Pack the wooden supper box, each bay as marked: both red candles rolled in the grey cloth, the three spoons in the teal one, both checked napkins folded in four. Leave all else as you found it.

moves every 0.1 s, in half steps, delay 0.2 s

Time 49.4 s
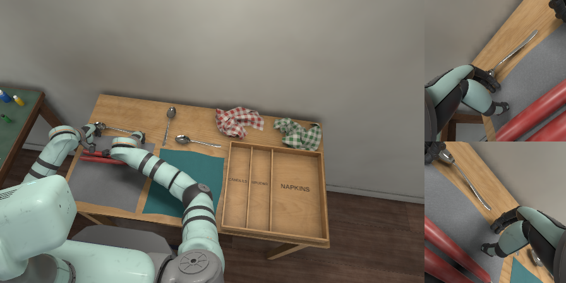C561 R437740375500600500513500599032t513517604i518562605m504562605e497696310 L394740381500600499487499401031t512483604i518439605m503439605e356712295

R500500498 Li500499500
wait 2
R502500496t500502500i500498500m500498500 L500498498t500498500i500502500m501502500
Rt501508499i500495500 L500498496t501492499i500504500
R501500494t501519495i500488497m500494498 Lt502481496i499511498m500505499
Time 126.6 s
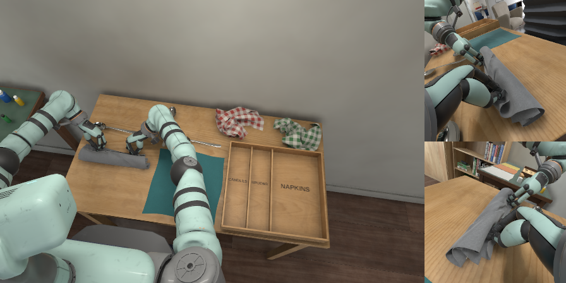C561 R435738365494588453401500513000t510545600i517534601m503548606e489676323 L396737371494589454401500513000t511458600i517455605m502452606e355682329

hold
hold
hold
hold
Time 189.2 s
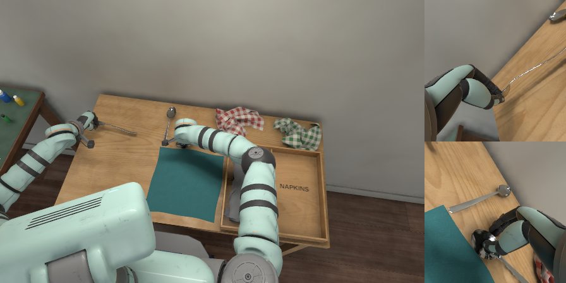C561 R480740384502599486484514598019t513524604i518556605m504556605e538663325 L396728391505597525484526405000t512467604i514457605m503456604e352690294

Ri500495500m500495500
Rt500504500i500494500m500495500
Rt500504500i500494500m500495500
Rt500504500i500494500m500495500
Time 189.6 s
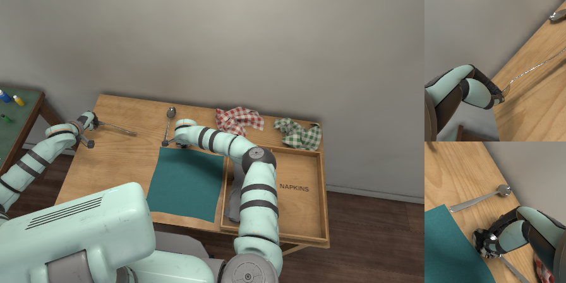C561 R480740383502599486484514598011t513527604i518550606m504550605e538663325 L396728391505597525484526405000t512467604i514457605m503456604e352690294

Rt500504500i500494500m500495500
Rt500505500i500496500m500495500
Rt500506500i499499499m500499500
Rt500507499i499500499
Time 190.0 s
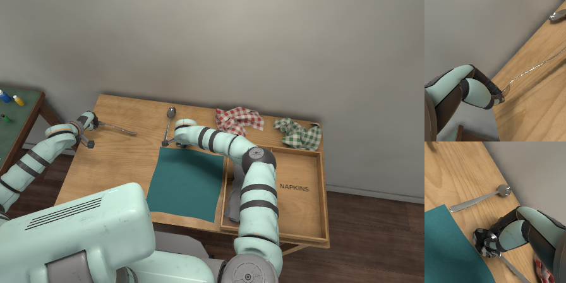C561 R480739383502599486484514598005t513528605i518546607m504546606e538663325 L396728391505597525484526405000t512467604i514457605m503456604e352690294

Ri499497499m500498499 Lt499487495
R502500496t501511496i499491497m500496498
Rt502517494i499487495m500494497
Rt502520492i499486494m500493497
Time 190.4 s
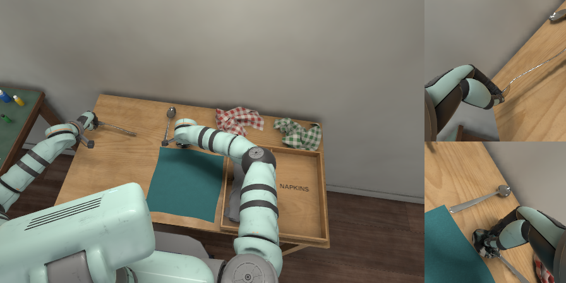C561 R480739383502599486484514598004t512529606i517545606m504545606e538663325 L396728391505597525484526405000t511467604i514458604m503456604e352690294

Rt502517494i499489496m500495498
Rt502514495i500493497m500498499
Rt502515495i500493497
R502498496
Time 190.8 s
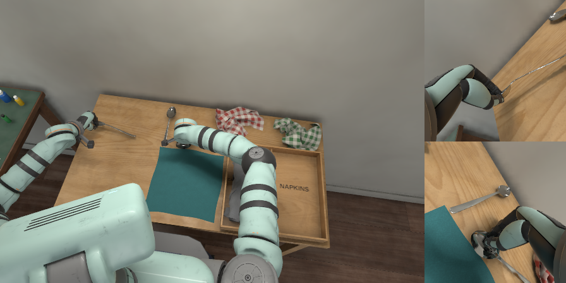C561 R480739383502599486485514598000t512530605i517542605m503542605e538662325 L396728391505597526484526405000t511467604i514458604m503456605e352690294

R502492496
R503486494t501511496m501497499
R501482494
R501478494t501511496i499490496m501496498
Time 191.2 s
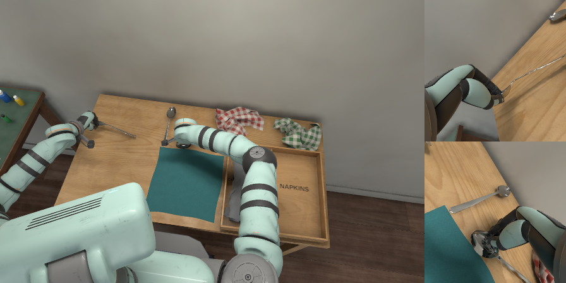C561 R480738383502599486485514598000t512532604i518542605m503543605e539662325 L396728391505597525484526405000t511467604i514458604m503456605e352690294

R501476494t501513496
R503478494t502514495i498490496
R501480494t502516495i498490496m500496498
R500482496t502517493i498489495m500495497 Lm500504498
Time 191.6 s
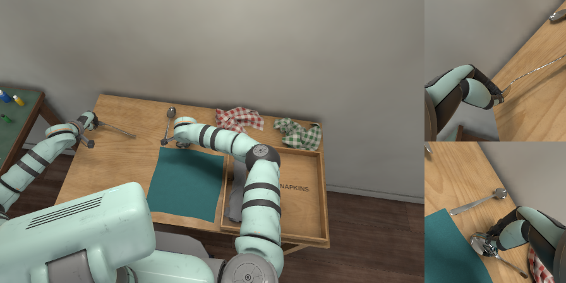C561 R480734382502599487484514598000t512532605i518541605m504543605e541659326 L396728391505597525484526405000t511467604i514458604m503456605e352690294

R502486496
Re496492502
hold
Rt504517493i495493496m500493496
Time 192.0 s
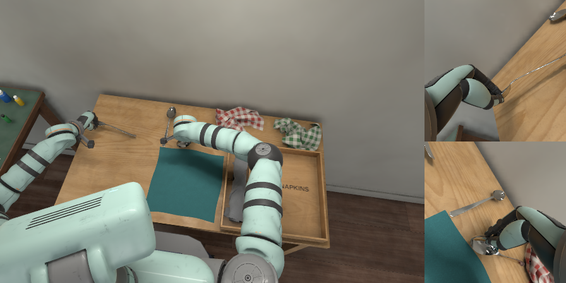C561 R480731382502599487484514598000t511532605i521538604m504543605e541658326 L396728391505597525484526405000t511467604i514458604m503456605e352690294

hold
R500496498500502500500
R500488496500504498500 L502492496
R501480494501508494500t506517494i502489496m501496498 L503490494
